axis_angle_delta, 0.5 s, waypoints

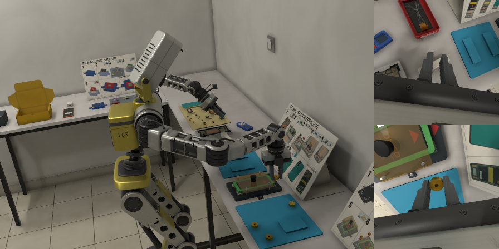R 552 -266 875, 0 0 -100, 100 3 0, 25. L 425 277 948, 63 -33 -70, -47 -88 0, 14. Base. Camera 119 -1704 1835, 5 91 -42, 99 -10 -10

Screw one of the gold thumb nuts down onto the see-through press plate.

right position: -2.4 2.8 -2.3; rotation: 0.52 0.85 -0.07 0.6; gripper: 1.8
left position: 0.0 0.0 0.0
base: 0.0 0.0 0.0
